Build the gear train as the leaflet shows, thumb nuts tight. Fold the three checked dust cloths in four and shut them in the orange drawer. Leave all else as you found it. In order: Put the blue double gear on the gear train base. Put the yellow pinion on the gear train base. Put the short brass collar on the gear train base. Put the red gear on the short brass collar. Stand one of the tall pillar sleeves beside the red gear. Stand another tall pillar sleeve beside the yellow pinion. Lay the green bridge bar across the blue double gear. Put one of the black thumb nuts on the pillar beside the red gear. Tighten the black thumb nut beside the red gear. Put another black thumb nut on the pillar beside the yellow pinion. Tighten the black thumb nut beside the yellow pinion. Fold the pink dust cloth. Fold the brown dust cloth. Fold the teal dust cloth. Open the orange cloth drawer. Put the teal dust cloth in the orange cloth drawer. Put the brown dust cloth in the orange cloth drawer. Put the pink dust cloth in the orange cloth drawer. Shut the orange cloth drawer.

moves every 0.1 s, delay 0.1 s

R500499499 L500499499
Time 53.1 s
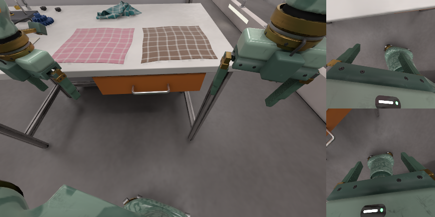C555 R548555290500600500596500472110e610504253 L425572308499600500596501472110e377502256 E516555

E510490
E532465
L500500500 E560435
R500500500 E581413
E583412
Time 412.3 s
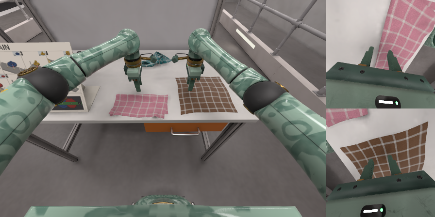C552 R537605364499600500500500600040e573561301 L473608361500600500500500400040e432552303 E500552

B515476500
B517473499
B519470499
B520469499
B521468499
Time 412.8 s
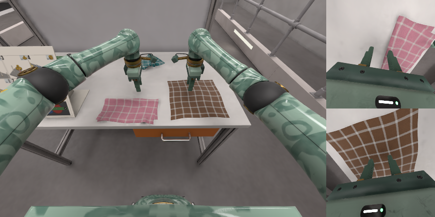C552 R536605364499600500500500600040e573561302 L473608361500600500500500400040e433552303 E500552

B521467499
B521466499
B521466499
B521467499
B520469499
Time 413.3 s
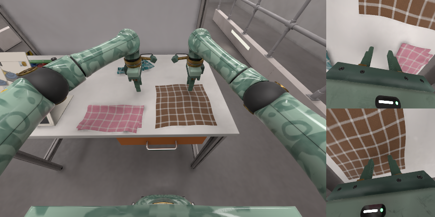C552 R536605364499600500500500600040e573561302 L473608361500600500500500400040e433552303 E500552

B518471499
B516474499
B515477499
B513480499
B511483500
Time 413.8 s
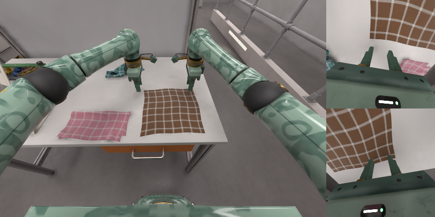C552 R536605364499600500500500600040e572561301 L473608361500600500500500400040e432552302 E500552

B508487500
B505492500
B502496500
hold
hold
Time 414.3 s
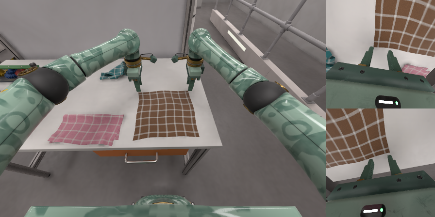C552 R536605364499600500500500600040e572561300 L473608361500600500500500400040e431552302 E500552

hold
R499508501 L500509499
R498517502 L500518498
R498522502500499499500 L499523497500499500500
R498520502 L500521497
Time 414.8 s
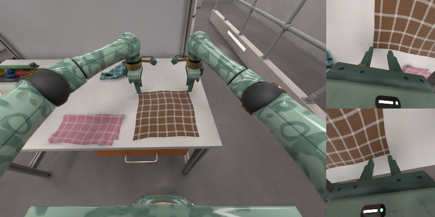C552 R536610364499600500500500600040e569563300 L473613361500600500500500400040e431556301 E500552

R499512501 L499513498
L500504499
R500500499
hold
L500500499
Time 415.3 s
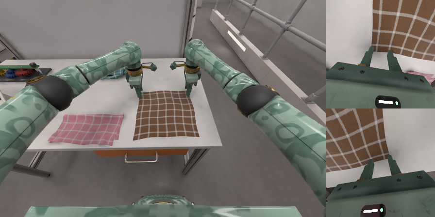C552 R535615365500600500499500600040e568564300 L473618360500600500501500400040e431558301 E500552

R500502500 L500502499
R500504500 L500504499
R500505500 L501505500
R500505500 L501505500
R500505499 L500505499
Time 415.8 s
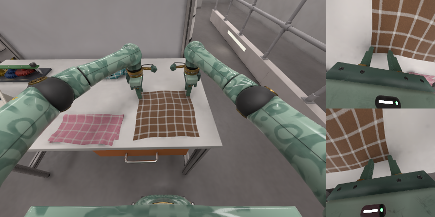C552 R535617365500600500499500600040e567565300 L473620360500600500501500400040e432559301 E500552

R500505499 L499504499
L499503499
hold
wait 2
L500499500
hold
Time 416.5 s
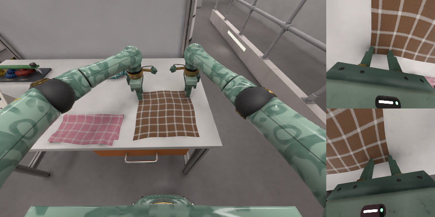C552 R535618365500600500499500600040e567566300 L473621360500600500501500400040e432560300 E500552

R500500499 L501500500
R500501499 L500501499
L500501499
hold
hold
R500500500 L500500499
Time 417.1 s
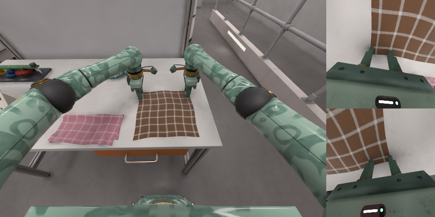C552 R535619365500600500499500600040e567566299 L473622360500600500501500400040e432560300 E500552

R500501500 L500501499
hold
hold
R500500499
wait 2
L500501500
R500501499
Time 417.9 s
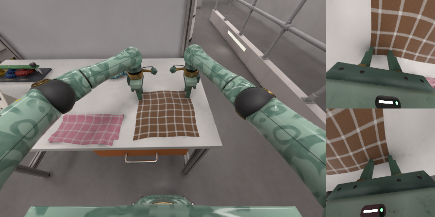C552 R535619365500600500499500600040e567566299 L473622360500600500501500400040e432560300 E500552

hold
hold
R501502500 L500502500
hold
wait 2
R500502499499500500497 L500502499500500501497
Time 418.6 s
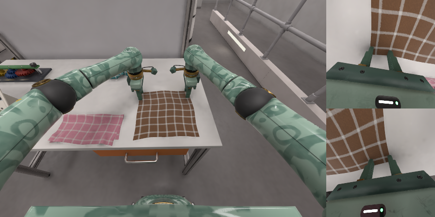C552 R536619365500600501499499600040e567566300 L473622360500600500501500400040e433560301 E500552

R500502498 L500502498
R500502497500500500497 L500502497500500500497
R501502497 L500502497
R501502497499500500497 L500502497500500500497
R500502497
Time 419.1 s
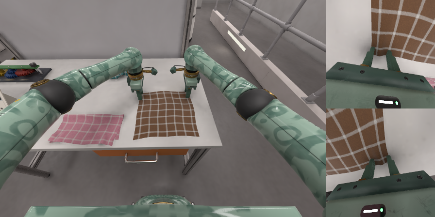C552 R536619365500600501499499600031e568567299 L473622359500600501501501400031e432560300 E500552

R500502497499500500497 L500502498500500500497
R500502496 L500502497
R500502497500500500497 L500502497499500500497
R500502497 L500502497
R500502497499500500497 L500502497500500500497
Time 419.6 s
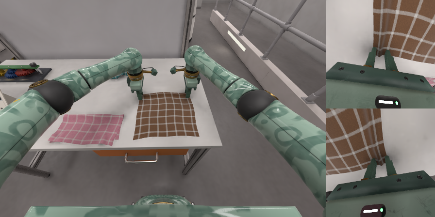C552 R536619364500600501499499600026e570568299 L473622358500600500501500400025e431560300 E500552

R500502497
R500502497500500499497 L500502497500500500497
R500502497 L500502497
R501502497499500500497 L499502497500500500497
R500502497 L499502497
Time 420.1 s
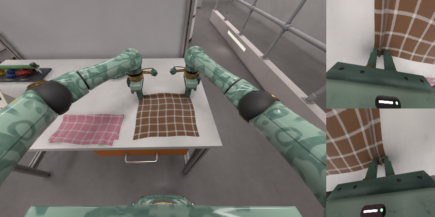C552 R536619362500600500499500600017e571568299 L473622357500600501501501400016e429561300 E500552

R500502497500500500497 L500502497499500500497
R500502497
R500502497500500500497 L500502498500500500497
R500502497 L500502497
R500502497499500500497 L499502498500500500497
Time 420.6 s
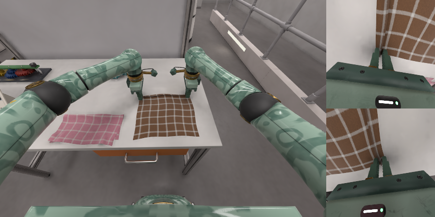C552 R536619361500600501499499600011e572569298 L473622356500600501501501400010e428561300 E500552

hold
R501502499499500500497 L500502499500500501497
hold
hold
hold
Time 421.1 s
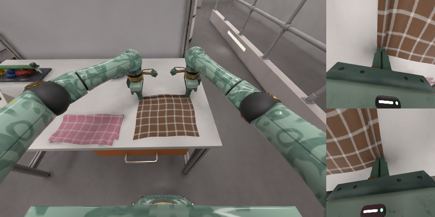C552 R536619361499600500499500600003e572569298 L473622356500600501501501400002e428561300 E500552

hold
L500501499
R500497496500500499500 L499497496499501500500
R500492491 L499491491
R501484485 L500484484
R501479479 L500479478
R501477476500501500500 L500477476
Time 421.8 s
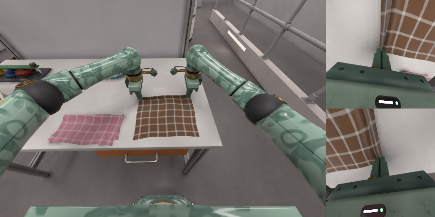C552 R536614355500600500499500600003e578570297 L473617350500600501500501400002e422558299 E500552

R501477476501501500500 L500477476
R501477476505500500500 L501477475504500500500
R501477476509500500500 L501478474509500500500
R501477474510500500500 L500478474511500500500
R501480474511500500500 L500481474511500501500
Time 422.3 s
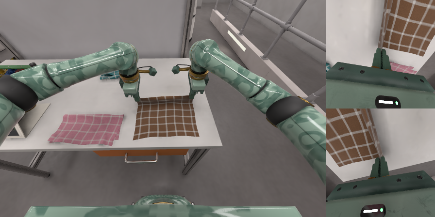C552 R537602342500599512500488599003e592568294 L474605337501599511501511401002e411553295 E500552

R501494475514500500500 L500495475514500501500
R501510475516500500500 L500510475516500501500
R501517474517499500500 L500518475517500501500
R501517475517499500500 L501517476518500500500
R501516478515500500500 L501517478516500500500
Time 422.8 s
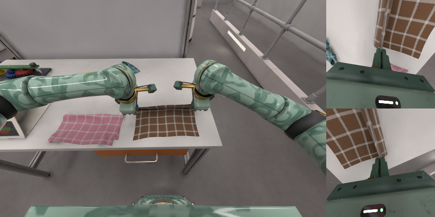C552 R537606329500592540499460592003e603576284 L474609324500592539500539408002e403557290 E500552

R501516481513500500500 L500516481513500500500
R501516483512500500500 L500516484512499501500
R501514483511500500500 L500515485511499501500
R501508489507500500500 L500509490507500500500
R500503496 L500503495
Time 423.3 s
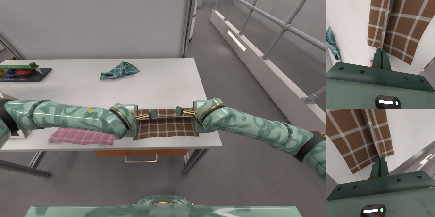C552 R538613321500582557500443582003e607585274 L475616316500582557500557418002e403565287 E500552

hold
R500500500
hold
hold
hold
R500500496 L500501497
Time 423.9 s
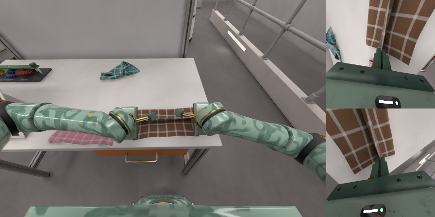C552 R537613321500582557500443582003e607585274 L475616316500582557500557418002e403565287 E500552

R501501491 L500501493
R501501489 L500501490501500501500
R501501489 L500501490
R500501490 L500502491501499500500
R501501491 L500502492
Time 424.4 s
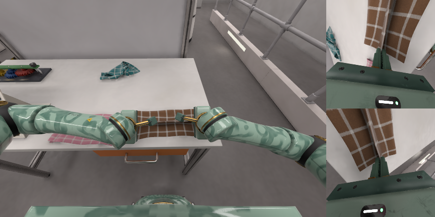C552 R538614316500582557500443582003e607586272 L475617312500582557501557418002e403567287 E500552

R500500494 L500501494
hold
R500500499
hold
R501499500500500500527 L500499500500500501528
R501499500
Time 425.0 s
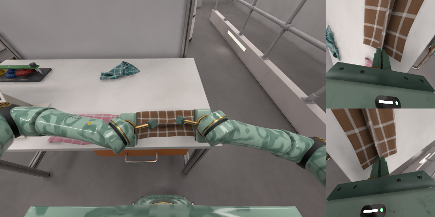C552 R538614314500582557500443582003e608586272 L475617310499582558501558418005e404568287 E500552

hold
hold
R500499499 L500498499
R500493495 L500493496
R500487492 L501487492499500500500
R499485492494500500500 L501484492494500500500
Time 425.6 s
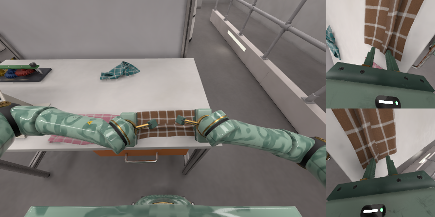C552 R538612313500582557500443582030e608586272 L475615309499582557501557418030e404566288 E500552

R500486494488500500500 L500485493488500500500
R500485496484499500500 L500485495484500500500
R499485495483499500500 L500485494483500500500
R499485494483500500500 L500485494483500500500
R500486495485500500500e498477516 L500486494485500499500
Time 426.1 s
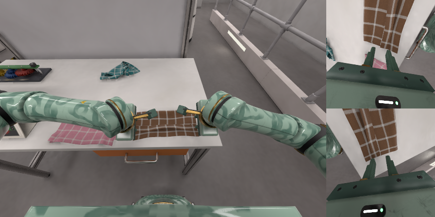C552 R538605310499593537498463593030e607575282 L475607306499593537501537407030e403556291 E500552

R500490497490500500500e498487509 L501490496490500499500
hold
L500499499
hold
hold
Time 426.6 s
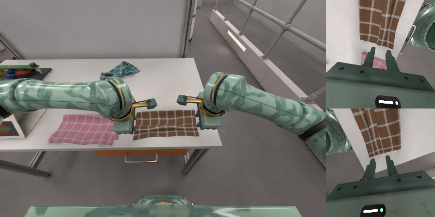C552 R538601309499597526498474597030e606572284 L475604305500597526501526403030e403553291 E500552

hold
R500501503499508501510 L501501504499492499510
R499502507498516502500 L501502508498484498500
R499502510498519502500 L501502511498481498500
R499502510498519502500 L501502511498481497500
R499502510498520502500 L501502510498481497500
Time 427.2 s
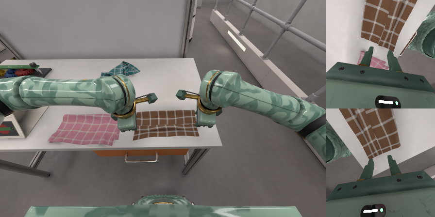C552 R538602312503597523520477595040e605569286 L475605309497597523522523405040e405552293 E500552

R499502510498520503500e494497505 L501502509497481497500
R499502510498519503500e495498504 L502502510497481497500
R499502509497519503500e495497504 L502502510498481498500
R498502509497519502500 L502501510498481498500
R498502509498520502500 L502501510498481497500
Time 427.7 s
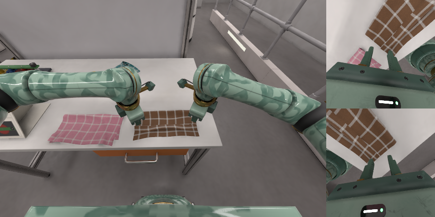C552 R537604318505599516553483583040e602566289 L476607314494598517554517418040e408550295 E500552

R499502510498519502500 L502502510498481497500
R499502510498519503500 L501502509497480497500
R498502509498519503500 L502502509497480497500
R498502509498520503500 L502502510498481497500
R498502509498519502500e495499503 L502502510498481497500e504502502
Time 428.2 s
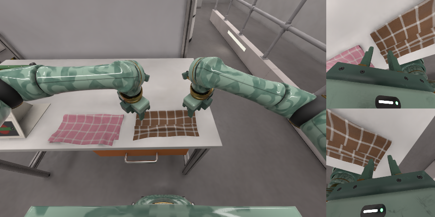C552 R536605323505599510579490560040e599564292 L477608319494599510581510442040e411549296 E500552

R499502509498519502500e495500503 L502502510498481497500e504502502
R498502509498519503500e495500503 L502502510498481498500e505501502
R498502510498519503500 L502501510497481498500
R498502510498519502500 L502501510497481497500
R498502509498520502500 L502502510498481497500
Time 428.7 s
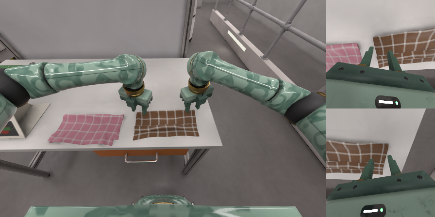C552 R535606328503600503596496529040e596563293 L478609325496600503596505473040e413549297 E500552

R498501509498520503500 L502502510498481497500
R498501509498518503500 L502502509498482498500
R499501506499511501500 L502501505499489498500
L501500502500496499500
hold
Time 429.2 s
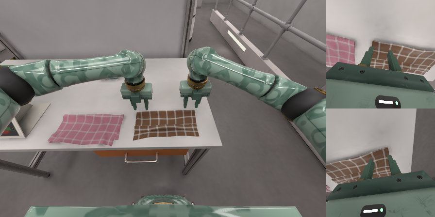C552 R534607332501600499600499501040e595561294 L479610329500600500600500500040e414549297 E500552

hold
hold
hold
R500515498500500501500 L501515497
R500529497e499524491 L503529496500499500500
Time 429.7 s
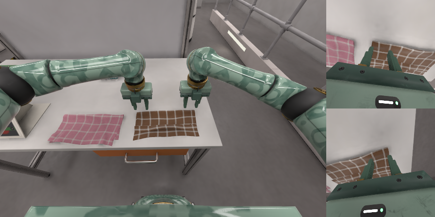C552 R534609332500600500600500501040e595563294 L479612329500600500600500500040e415550298 E500552

R500524498 L503523497
R500508500501500500500 L501508499
hold
hold
R500502499 L500502500
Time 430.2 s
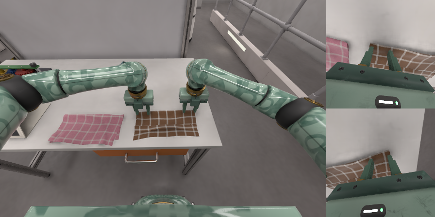C552 R534616332500600500600500501040e595568292 L480619329500600500600500501040e416554297 E500552

R500505499 L500504500
R500506499 L500506500
R500506499 L500506500
R500505499 L500506499
R500505499 L500505499
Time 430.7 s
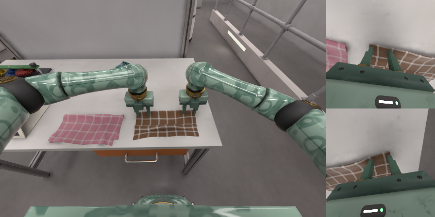C552 R534619332500600500600500501040e594570291 L480622329500600500600500501040e416556297 E500552

hold
hold
L500501500
hold
hold
R500501500
hold
R500501500 L500502500
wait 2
R499501500500500500497 L501501500500500499497
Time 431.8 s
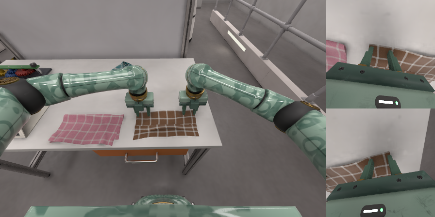C552 R534619332500600500600500501040e594571292 L480622329499600500600501501040e416556297 E500552

R498501500 L502501500
R498501500500500500497 L502502499500500500497
R498501499 L503502499
R498501499500500500497 L503502499500501499497
R497501500 L503501500
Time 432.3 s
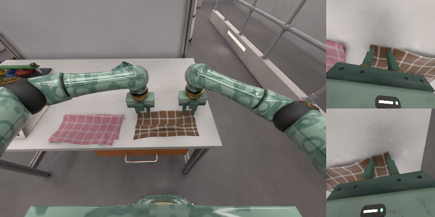C552 R533619332500600500600500501031e594571292 L481622329500600500600500501032e417556297 E500552

R497501500500500500497 L502501500500500500497
L503502500
R498501500500500500497 L503502499500500500497
R497501500 L503501499
R497501500500500500497 L503501499500500499497
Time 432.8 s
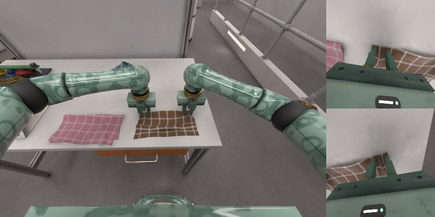C552 R532619332500600500600500501026e593571292 L482622329499600500600501501027e418556298 E500552

R498501499
R498501499500500501497 L503502499500500499497
hold
R498501500500501500497 L502502500499500500497
R497501500 L503502500
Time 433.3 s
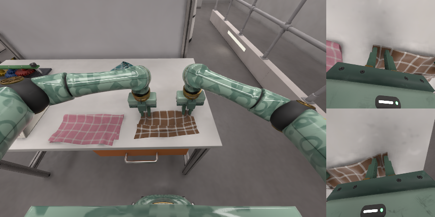C552 R531619332499600500600501501017e592571292 L483622329500600500600500501018e419556298 E500552

R497501500500500500497 L503502500500500500497
R498501499 L503501499
R498501499499500500497 L503501499500500499497
R497501500
R498501500500500500497 L501502500500500500497
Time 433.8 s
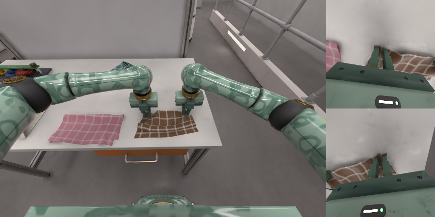C552 R530619332500600500600500501012e591570293 L484622329500600500600500501013e419556298 E500552

hold
R500502499500500500497 L501501499500500500497
hold
L500502500500500500497
hold
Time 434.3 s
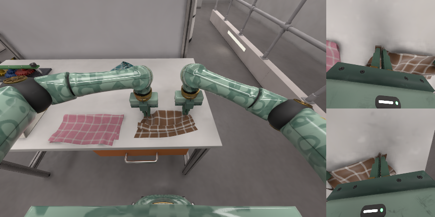C552 R530619332500600500600500501004e591570293 L484622329500600500600500501004e420556298 E500552

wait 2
R500500500 L500500500
R500492499504500501500 L500492498504500499500
R500482497508500501500 L500483497508500499500
R500476496510500500500 L500476496510500500500
R501474496510499500500 L499475496510500500500
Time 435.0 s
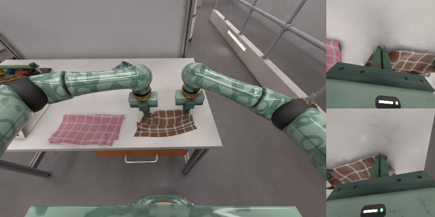C552 R530615331499600507600501501003e594568292 L484618328501600507600499501004e417553298 E500552

R501470497512499500500 L499471496512500500500
R500464496515500500500e511486500 L499464497515500500500e490482499
R500460495517500500500 L500460496517500501500
R500460495518500500500 L499460495518500501500
R500460495518500500500 L499461495518500501500
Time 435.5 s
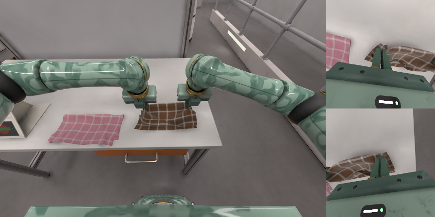C552 R530597329499594533600501502003e600559293 L484600326500594533600499501004e412542297 E500552

R500462495516500500500 L499463496516500500500
R500476496510500500500 L500476497510500500500
R500491499
hold
hold
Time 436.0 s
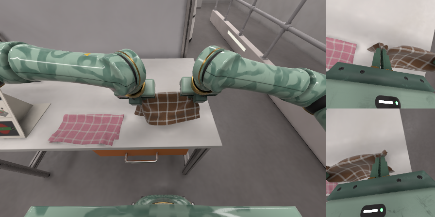C552 R530585327499586550600500502003e601553294 L484588325500587550600499501004e412535297 E500552

hold
hold
hold
hold
hold
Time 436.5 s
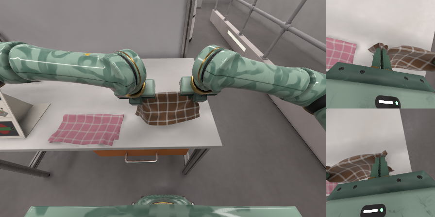C552 R530585327499587550600500502003e601553294 L484588325500587550600499500004e412535297 E500552

hold
hold
hold
hold
hold
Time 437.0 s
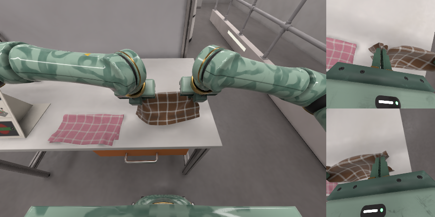C552 R530585327499587550600500502003e601553294 L484588325500587550600499500004e412535297 E500552

hold
hold
hold
hold
hold
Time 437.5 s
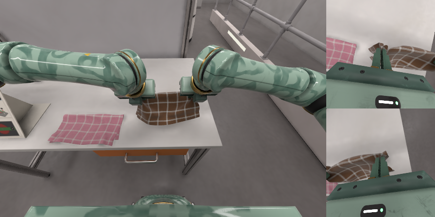C552 R530585327499587550600500502003e601553294 L484588325500587550600499500004e412535297 E500552

hold
hold
hold
hold
hold
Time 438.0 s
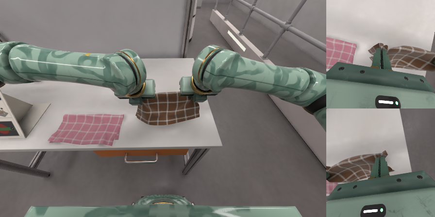C552 R530585327499587550600500502003e601553294 L484588325500587550600499500004e412535297 E500552

hold
hold
hold
hold
hold
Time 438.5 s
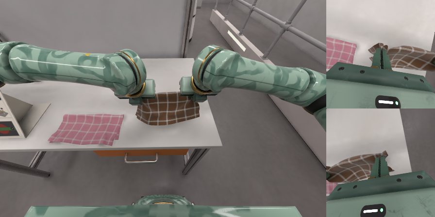C552 R530585327499587550600500502003e601553294 L484588325500587550600499500004e412535297 E500552

hold
hold
hold
hold
hold
